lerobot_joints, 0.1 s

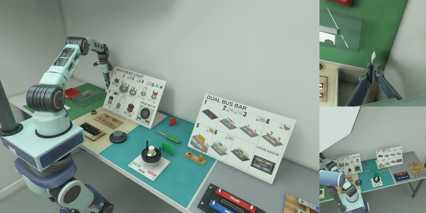R joints -26 62 0 49 -5 69 92, 649 269 90, 4 -8 -100, 91 42 0, 4. Torso joints 400. Base. Camera -367 -749 712, 76 42 -49, 51 -86 4
{"j1.pos": -25.7, "j2.pos": 62.0, "j3.pos": -0.1, "j4.pos": 48.8, "j5.pos": -5.5, "j6.pos": 69.0, "j7.pos": 92.5, "grip.pos": 3, "t1.pos": 400.2, "forward.pos": 0.0, "left.pos": 0.0, "turn_left.pos": 0.0}

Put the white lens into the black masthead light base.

{"j1.pos": -25.7, "j2.pos": 58.7, "j3.pos": -0.3, "j4.pos": 46.6, "j5.pos": -5.2, "j6.pos": 74.6, "j7.pos": 91.8, "grip.pos": 0, "t1.pos": 400.2, "forward.pos": 0.1, "left.pos": 0.1, "turn_left.pos": 0.0}
